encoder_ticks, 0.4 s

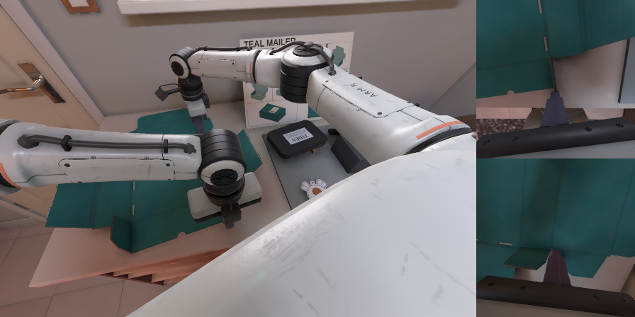R joints 87 17 -97 50 92 -82 -45, 610 -165 875, 0 0 -100, 98 -20 0, 0. L joints 96 -7 -103 104 93 -75 98, 274 -95 889, 0 0 -100, -20 -98 0, 0. Torso joints 371. Base. Head -31 52. Camera 134 -39 1333, 53 -32 -78, -51 -86 0
3033,2241,946,2622,3099,1117,1538,0,3139,1971,877,3231,3103,1191,3168,0,371,0,0,2048,1696,2634

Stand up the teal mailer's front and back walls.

3019,2234,946,2605,3096,1126,1530,0,3167,1978,908,3222,3120,1166,3153,0,370,0,0,2048,1697,2634
